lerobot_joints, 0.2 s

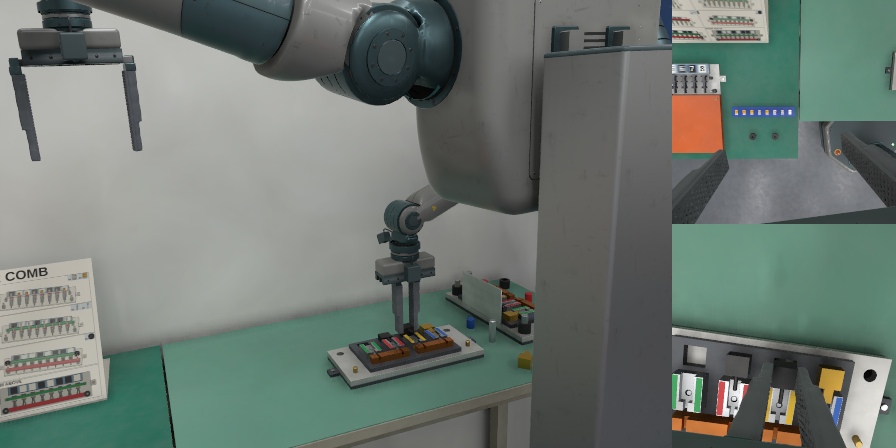R joints 63 26 -107 102 -122 69 -85, 471 -89 57, 0 0 -100, -14 -99 0, 25. L joints 9 108 1 117 110 -91 26, 401 529 534, 0 0 -100, 0 -100 0, 128. Torso joints 927. Base. Camera -500 593 608, 86 -45 -25, -48 -88 -5
{"right_j1.pos": 63.0, "right_j2.pos": 25.6, "right_j3.pos": -107.3, "right_j4.pos": 102.4, "right_j5.pos": -122.4, "right_j6.pos": 69.4, "right_j7.pos": -85.1, "right_grip.pos": 20, "left_j1.pos": 9.4, "left_j2.pos": 107.7, "left_j3.pos": 0.8, "left_j4.pos": 117.2, "left_j5.pos": 110.4, "left_j6.pos": -91.1, "left_j7.pos": 26.1, "left_grip.pos": 100, "t1.pos": 927.2, "forward.pos": 0.0, "left.pos": 0.0, "turn_left.pos": 0.0}

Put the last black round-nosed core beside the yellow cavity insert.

{"right_j1.pos": 63.0, "right_j2.pos": 25.6, "right_j3.pos": -107.3, "right_j4.pos": 102.2, "right_j5.pos": -122.3, "right_j6.pos": 69.2, "right_j7.pos": -85.3, "right_grip.pos": 0, "left_j1.pos": 9.4, "left_j2.pos": 107.7, "left_j3.pos": 0.8, "left_j4.pos": 117.2, "left_j5.pos": 110.4, "left_j6.pos": -91.1, "left_j7.pos": 26.1, "left_grip.pos": 100, "t1.pos": 927.3, "forward.pos": 0.0, "left.pos": 0.1, "turn_left.pos": 0.0}
